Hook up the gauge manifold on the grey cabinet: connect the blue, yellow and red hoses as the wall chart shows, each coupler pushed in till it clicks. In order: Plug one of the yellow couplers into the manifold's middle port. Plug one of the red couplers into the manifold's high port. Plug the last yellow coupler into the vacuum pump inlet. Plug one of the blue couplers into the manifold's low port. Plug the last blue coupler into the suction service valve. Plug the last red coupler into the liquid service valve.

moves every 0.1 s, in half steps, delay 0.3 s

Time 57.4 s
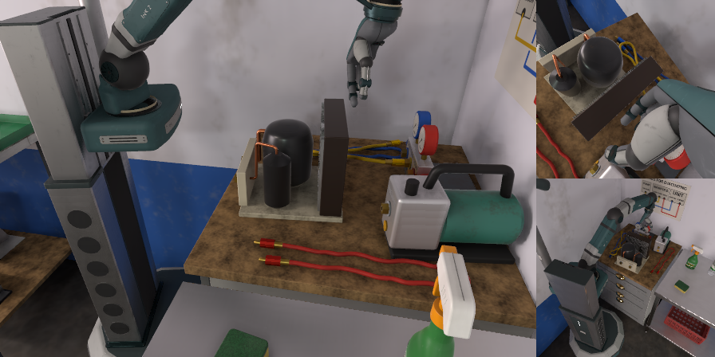C532 R537561414488583445489554584022t515521624i515573626m506543574e468502452

R433552434522500521500
R436558437525498520500
R449572452523498519500
R465590473522496518500
R480602492520496516500
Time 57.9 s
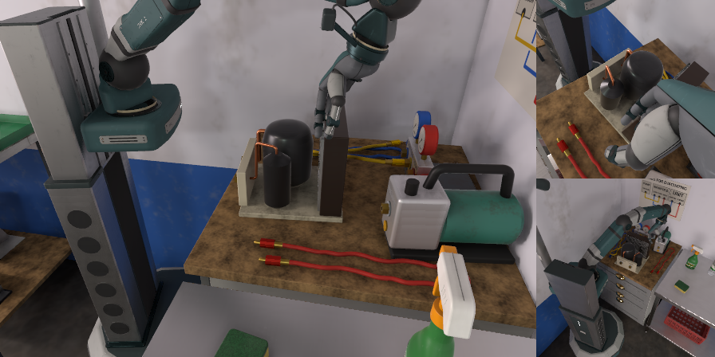C532 R519572395472587460479535591022t515521624i515573626m506543574e469512438

R484608502520494516500
R486608503519494515500
R484604502516496512500
R482584499512498508500
R481562496507500504500
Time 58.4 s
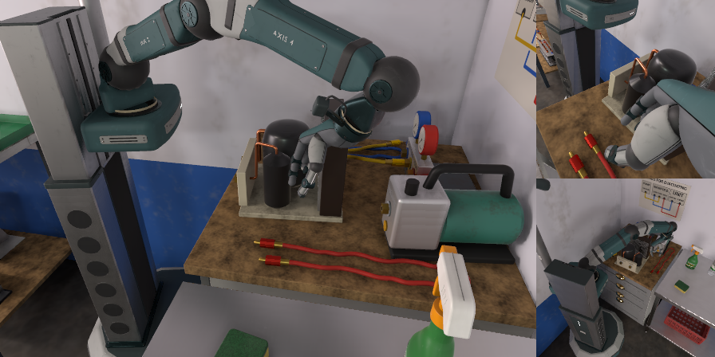C532 R510597390460588476471512595022t515521624i515573626m506543574e474531429

R489532498501502501500
R496512499
hold
hold
R489506498500504503500
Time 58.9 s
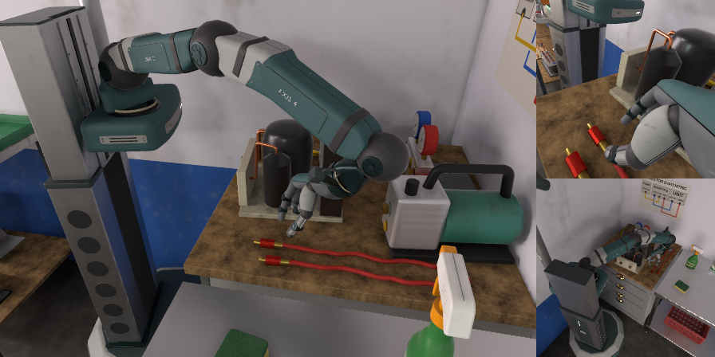C532 R506613390455587482470504595022t515521624i515573626m506543574e475540426

R477516495500508506500
R469524493500510506500
R469526493500510506500
R477528495500508506500
R486530498
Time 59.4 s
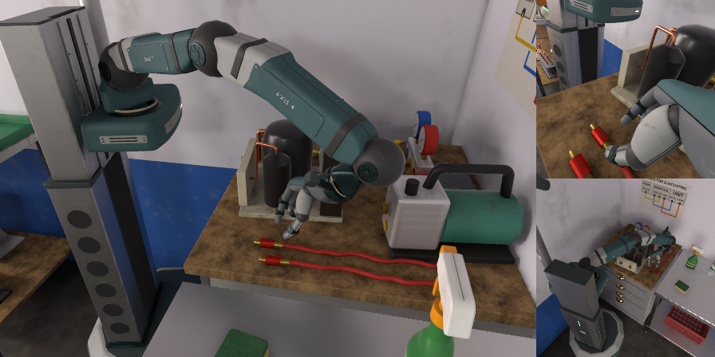C532 R503616389452586484474503596022t515521624i515573626m506543574e474540424

R493526499
R496520499
hold
hold
hold
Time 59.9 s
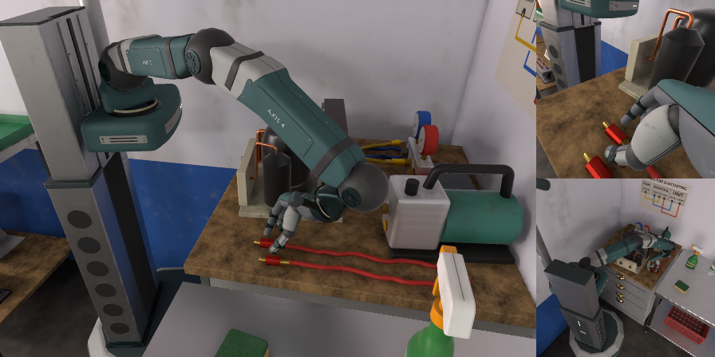C532 R498623388449585486478502598022t515521624i515573626m506543574e473543422

Rt500505500i500494500
hold
Rt500505500i500494499
Rt500504500i500493499
Rt500503500i500495500
Rt500503500
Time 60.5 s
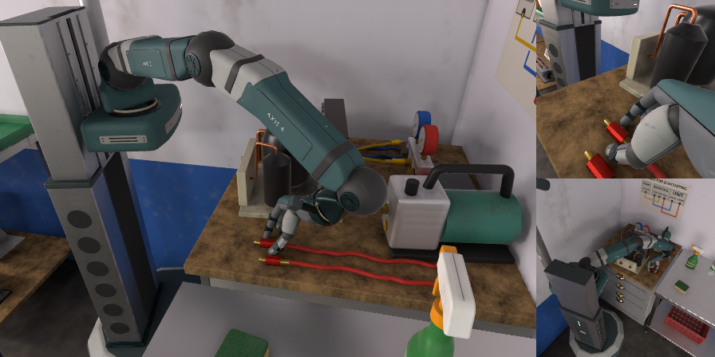C532 R498623388449585487478502598016t515525624i515569626m506543574e473543422

Rt500504500i500496500
Rt500501500i500499500
Rt501509498i502489497m500500499
Rt502519493i503480492m500500497
Rt502522492i504477491
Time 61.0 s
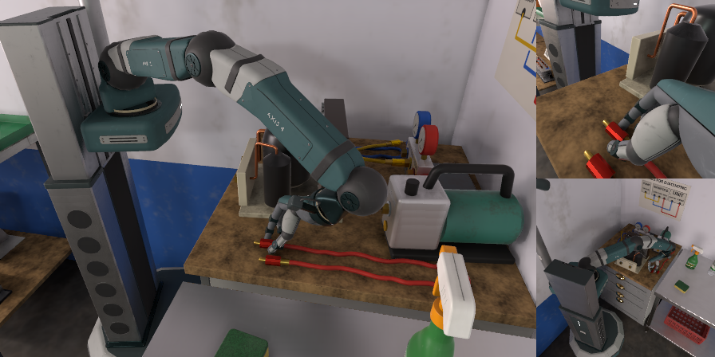C532 R498623388449585486478502598010t515529624i515564626m506543574e473543422

Rt501514495i502486495m500500497
Rt501512496i502488496m500500497
Rm500500497
Rm500500497
hold
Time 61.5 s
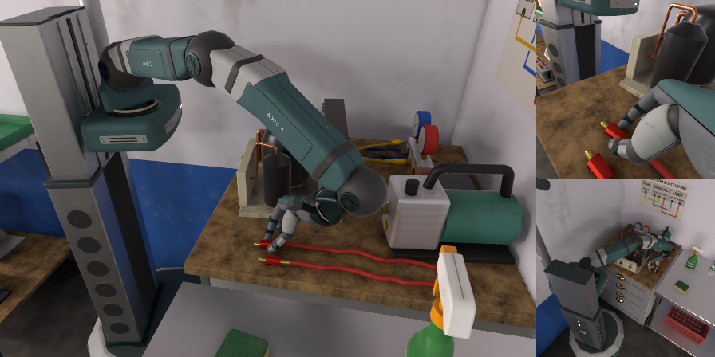C532 R498623388449585486478502598006t515531624i516560625m506544570e473543422

Rm500500497
hold
Rm500500497
hold
hold
Rm500501499
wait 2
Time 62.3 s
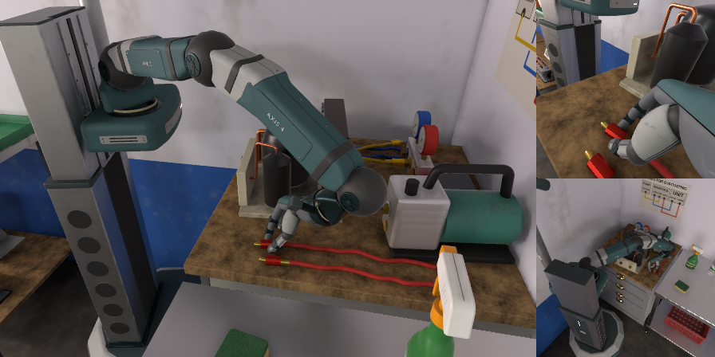C532 R498623388449585486478502598007t515531624i516560625m506545563e473543422

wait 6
Rt502513496i501489496
R501494501497502500500
R501478501490508502500
R501468501483516506500
R501470501479522508500
R503478503476524508500t502516495i503485495
R507478504475524506500t502517495i503484495m500501499
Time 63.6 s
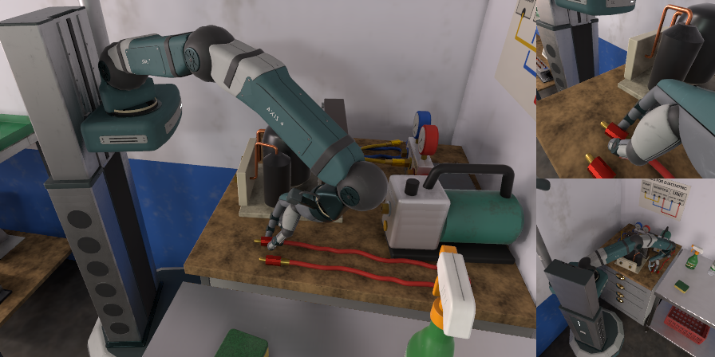C532 R498620388447583484484509598007t516531623i516560625m506545563e473539423

R510470507473526505500t502513496i502488496
R514460508473526505500i501487496
R522450509473526505500
R526438508475526506500
R527432506478528509500
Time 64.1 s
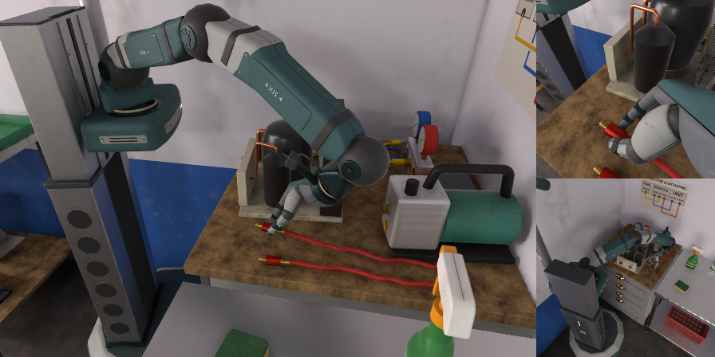C532 R500612390438575478505531595006t516532623i516560625m506546562e472531426

R524432501480530509500
R524434498479530508500
R524432501479528505500
R526426508479526502500
R529420516480518498500
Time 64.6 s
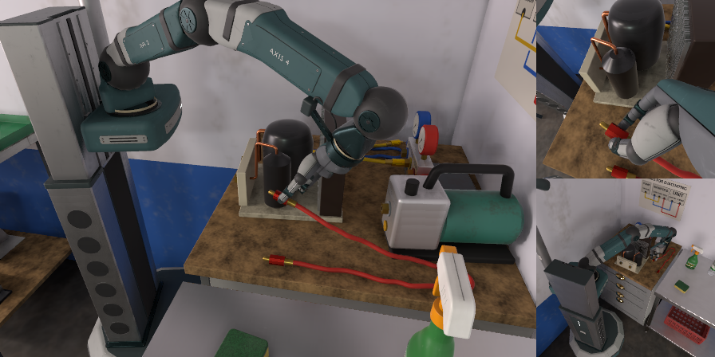C532 R507595391428566481525551583006t515532623i516560625m506546562e472526429

R531418526484508493500
R531420540485500489500
R528428549485498486500t504515496i503484494
R526444552481504482500t504518494i504481492
R521458547478510479500t504521492i504478490
